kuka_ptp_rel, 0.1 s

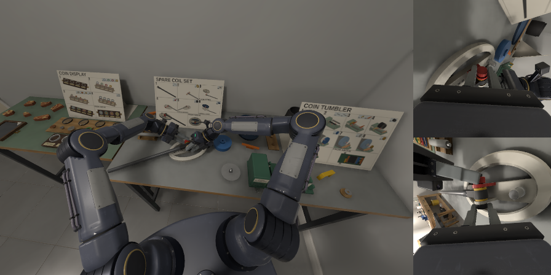R joints 34 54 54 102 -31 36 26, 491 -32 50, 9 69 -72, 5 -72 -69, 25. L joints 5 63 17 64 19 69 -6, 557 -15 50, -25 -77 -58, 4 -61 79, 24. Torso joints 489. Base. Camera 50 -18 650, 63 -15 -76, -23 -97 0

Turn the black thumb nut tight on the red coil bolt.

R: PTP_REL {A1 0.05, A2 -0.03, A3 -0.01, A4 0.13, A5 -0.08, A6 -0.22, A7 0.02}
R: GRIP(39.7)
L: GRIP(0.0)
